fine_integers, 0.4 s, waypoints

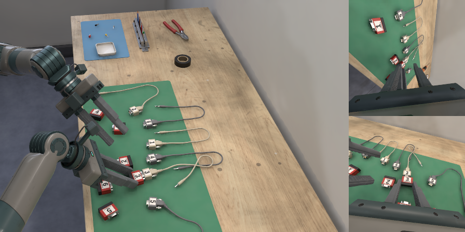R 787 -119 20, 71 12 -70, 17 -99 0, 39. L 764 -36 104, 59 -48 -64, 70 -8 71, 47. Camera 712 -878 908, 18 73 -66, 98 -21 4
78670,-11932,2015,-28276,-2357,-11901,3879,76429,-3601,10358,18353,13569,2656,4691

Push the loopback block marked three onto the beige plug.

78649,-12026,1991,-28270,-2355,-11905,2883,76514,-3716,10342,18354,13569,2658,4691
